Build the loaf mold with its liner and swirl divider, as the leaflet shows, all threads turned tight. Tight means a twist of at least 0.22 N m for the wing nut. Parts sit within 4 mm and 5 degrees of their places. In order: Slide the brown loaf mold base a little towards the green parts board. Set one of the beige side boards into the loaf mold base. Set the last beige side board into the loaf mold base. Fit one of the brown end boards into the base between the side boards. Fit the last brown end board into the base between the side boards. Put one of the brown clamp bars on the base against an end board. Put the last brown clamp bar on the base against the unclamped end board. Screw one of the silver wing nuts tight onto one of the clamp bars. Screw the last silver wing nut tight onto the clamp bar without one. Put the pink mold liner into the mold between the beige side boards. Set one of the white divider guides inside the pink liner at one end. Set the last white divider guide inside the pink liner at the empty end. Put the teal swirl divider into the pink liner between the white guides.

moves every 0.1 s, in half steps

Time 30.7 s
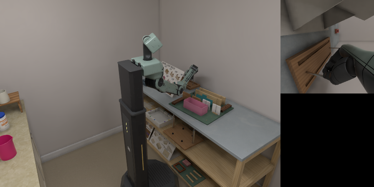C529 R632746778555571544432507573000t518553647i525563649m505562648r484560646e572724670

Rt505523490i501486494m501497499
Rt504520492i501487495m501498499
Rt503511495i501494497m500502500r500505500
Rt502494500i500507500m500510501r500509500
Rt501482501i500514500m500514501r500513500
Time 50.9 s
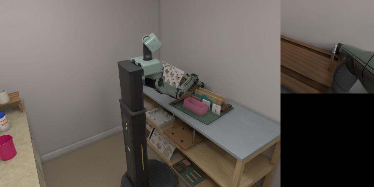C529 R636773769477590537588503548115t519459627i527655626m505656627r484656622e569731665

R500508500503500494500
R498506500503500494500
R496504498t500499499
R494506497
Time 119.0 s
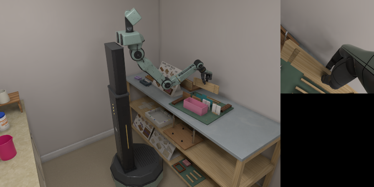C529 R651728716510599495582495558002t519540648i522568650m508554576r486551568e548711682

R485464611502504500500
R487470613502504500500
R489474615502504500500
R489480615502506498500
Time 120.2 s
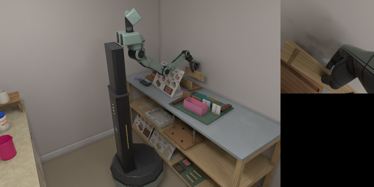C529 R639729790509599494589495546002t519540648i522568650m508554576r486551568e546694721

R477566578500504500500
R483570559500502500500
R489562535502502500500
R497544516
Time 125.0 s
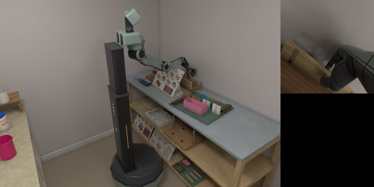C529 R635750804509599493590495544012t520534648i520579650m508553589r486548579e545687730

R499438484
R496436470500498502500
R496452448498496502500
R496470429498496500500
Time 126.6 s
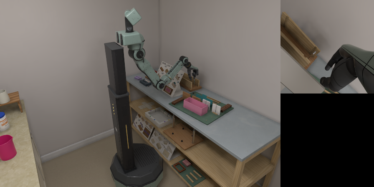C529 R625729741511599490583496556013t520533648i520578650m508552590r486548579e532719693

R468506445498496500500
R461510443496496498500
R451514438496496498500
R441520435496496498500
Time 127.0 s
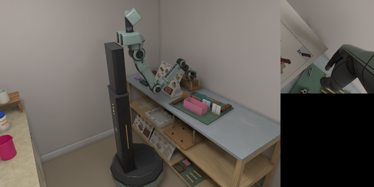C529 R616731728513599489581495558013t520533648i520578650m508552590r486548579e522726685

R437526433496496498500
R439542437496496498500
R448554448
R468552469498500500500
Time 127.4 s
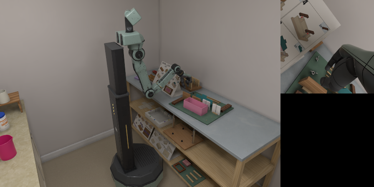C529 R603740715516598488579495561013t520533648i520578650m508552590r486548579e505732676

R489540489498500500500
R498524498
hold
hold
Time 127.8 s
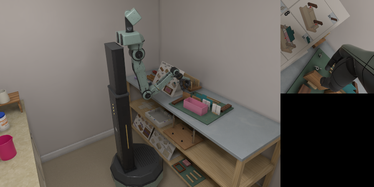C529 R601745713516598487579495561013t520533648i520578650m508552590r486548579e500733674

hold
hold
hold
R500500502
hold
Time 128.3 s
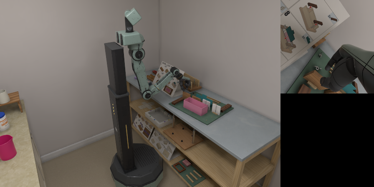C529 R601745713516598487579495561013t520533648i520578650m508552590r486548579e501733674

hold
hold
R500512500
R500524500
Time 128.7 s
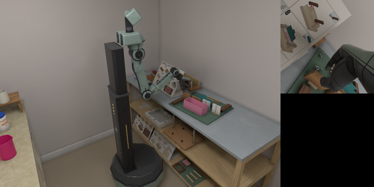C529 R601747713516598487579495561013t520533648i520578650m508552590r486548579e500733674

R500534500
R500538500
R500532500
R500524500
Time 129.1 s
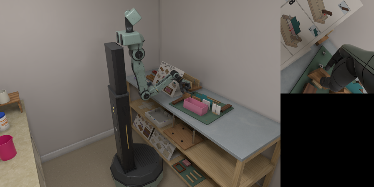C529 R601754713516598487579495561013t520533648i520578650m508552590r486548579e497733673

R498514500
hold
hold
hold
Rt500503500i501496500
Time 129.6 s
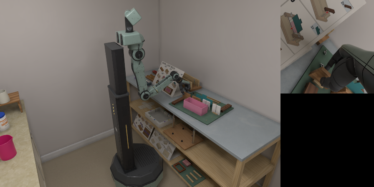C529 R601755713516598487579495561013t520533648i520578650m508552590r486548579e496733673

Rt500504500i501495500
Rt500504500i501494500
Rt499504500i500495500
Ri500495500
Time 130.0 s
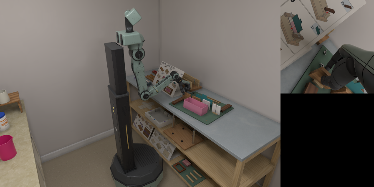C529 R601755713516598487579495561004t519538648i521571650m508552590r486548579e496733673

Rt500503500i501495500
Rt500504500i501494500
Rt500504500
Rt500503499i500496498
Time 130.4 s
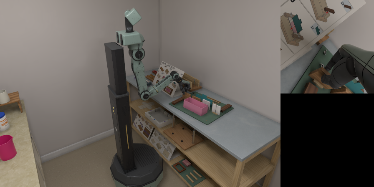C529 R601755713516598487579495561001t519540649i522568651m508552590r486548579e496733673

Rt501508497i501490496m500500497r500501497
Rt502514495i503485494m500499496r500500496
Rt502515495
Rm500500496r500500497
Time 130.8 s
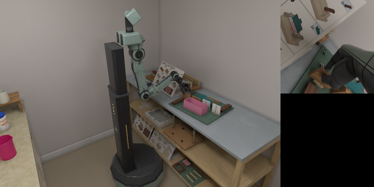C529 R601755713516598487579495561000t520541648i523567650m508552586r486548576e496733673

Ri502485495m500500496r500500497
R500492500m500500496r500500497
R500478500m500500496r500501497
R500468500i502485494m500500496r500501497
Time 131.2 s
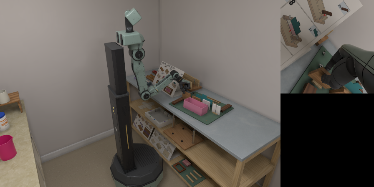C529 R601752713516598487579495561000t520541648i523567650m508552580r486549571e497733673

R500464500
R500472500m500501497r500501497
hold
hold
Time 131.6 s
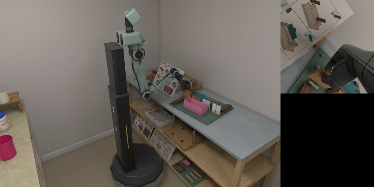C529 R601748713516598487579495561000t519541648i522566650m508553577r486550568e499733674

R500500500m500501499r500502499
hold
R502486502500498500500
R504462504500496500500
R511442515500488500500
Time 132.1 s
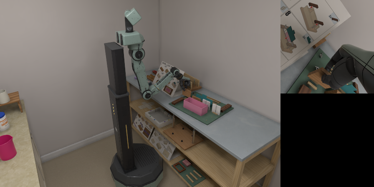C529 R601744714516598487578495562000t519541648i522566650m508554576r486552567e502733675

R525428534500476500500
R536432549498466500500
R542448556500460500500
R540462555502460500500
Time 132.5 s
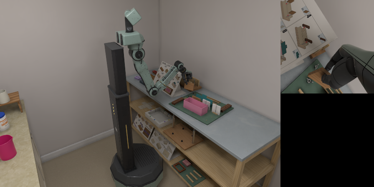C529 R609730724519598491561495579000t519541648i522566650m508554576r486552567e519728680

R534468551502464498500
R530474551500464498500
R530476553500464498500
R531478559502462498500
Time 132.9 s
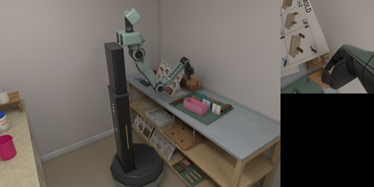C529 R616724735522597497537495593000t519541648i522566650m508554576r486552567e532721685

R533480567502456500500t503515496i502486495
R532482573502452500500
R532482577502450498500
R530486577504452498500
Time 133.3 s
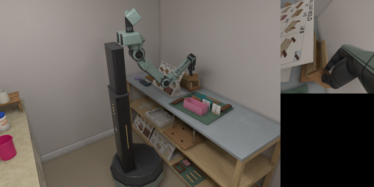C529 R623720752522597505502495600000t519542648i522567650m508554576r486552567e547710692

R526492574504456498500
R525500566502460498500
R521516556502464498500
R518532548504470498500
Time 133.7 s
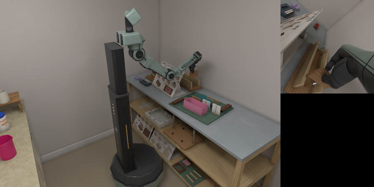C529 R629721767519597513470493595000t519542648i522567650m508554576r486552567e558696700

R511540531502480498500
R505536514
R502524502
R500510498502500500500
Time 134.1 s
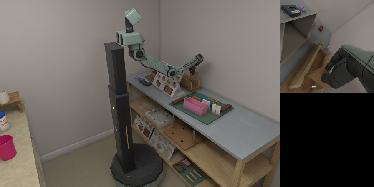C529 R631728771519597515462493592000t519542648i522567650m508554576r486552567e560693702

hold
R500500500
hold
R498506500498500498500
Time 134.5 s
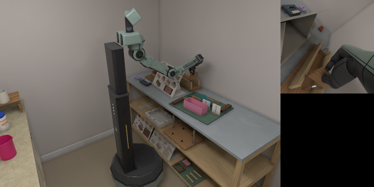C529 R631728771518597516462492592000t519542648i522567650m508554576r486552567e560693702

R496516498
R496518498
R500516498500498500500t504514496
R500514500
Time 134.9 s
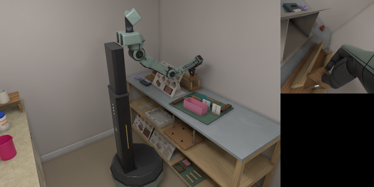C529 R630732771519597515461493592000t519542648i522567650m508554576r486552567e559694702

R500512500
R500508500
hold
hold
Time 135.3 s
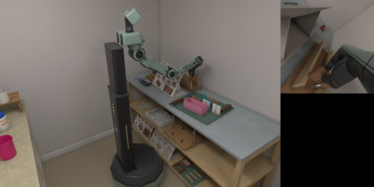C529 R630734771519597515461493592000t520541648i522567650m508554576r486552567e559694702

R498516500
R498534500
R500546500
R502550500
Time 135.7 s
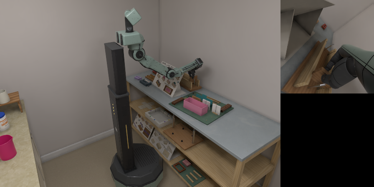C529 R630740771519597515461493592000t520541648i522567650m508554576r486552567e558695701

R500548500
R498540500
R500528502
R500520502
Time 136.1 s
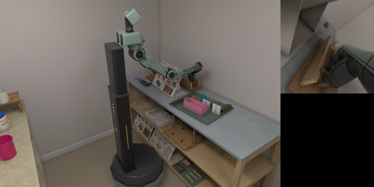C529 R630749771519597515461493592000t520541648i522566650m508554576r486552567e558696701

R500514500
R498510502
hold
hold
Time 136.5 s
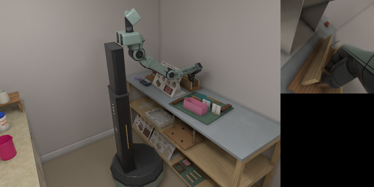C529 R630751771519597515461493592000t519541648i522566650m508554576r486552567e558696701

R500506502498500500500t503511497i502490496
Rt501504499i500497499
Rt500499500i500501500
hold
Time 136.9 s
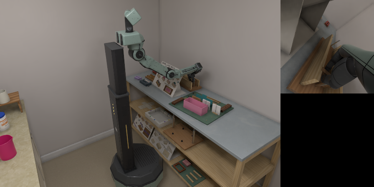C529 R630751771519597515461494592002t519540649i522567650m508554576r486552567e558696701

Ri500501500
Rt500499500i500501500
Rt500498500i499503500
Rt501494500i499508500m500499503r500498503
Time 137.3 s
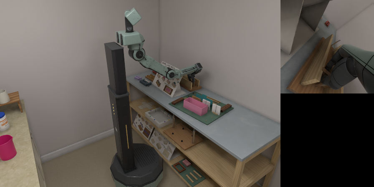C529 R630752771519597515461494592005t519538649i522569650m508554576r486552567e558696701

Rt501494500i499508500m500497505r500497507
R500500498t500497500i499506500m500499508r500497508
Rt499500500r500499507
Rt500502500m500500504r500499505
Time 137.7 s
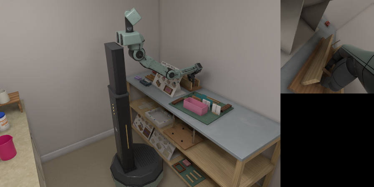C529 R630752771519597515461494592013t519533649i521577650m508552584r486549576e557696701

Rt500502500m500500503
Rr500500502
Rm499500503
hold
Rm500501503
R500494500t500502500i500499500
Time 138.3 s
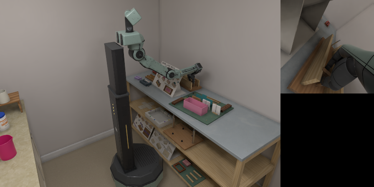C529 R630752771519597515461494592011t520535649i521577650m508552588r486549579e557696701

R500474500t500504499i500496499m500501500
R498454498500502500500t500501500i500499500m499500500
R491450487500510500500
R482458472500518500500m500500501
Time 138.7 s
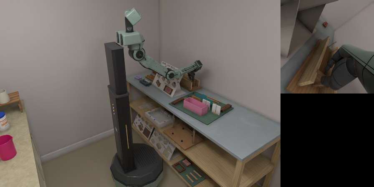C529 R630744770520597514464494593008t520537649i521576650m507553589r486549579e556698700

R477466462500522500500
R478474448500528502500
R483482436500532502500
R491488435500532500500
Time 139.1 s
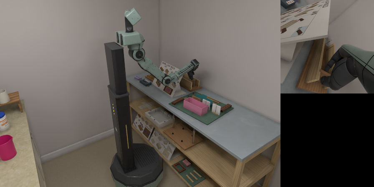C529 R625737759523597510484494598009t520536649i521576650m508553590r486549579e546709693

R495490435500530500500
R499492438498528500500
R499494440498526500500
R499496436498528500500
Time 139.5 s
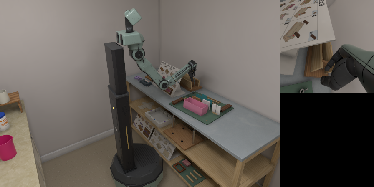C529 R624735745525597505506494600009t520536649i521576650m508553590r486549579e539716687

R498494430498532500500
R495494417498536500500
R492494405498542500500
R491498393498548498500
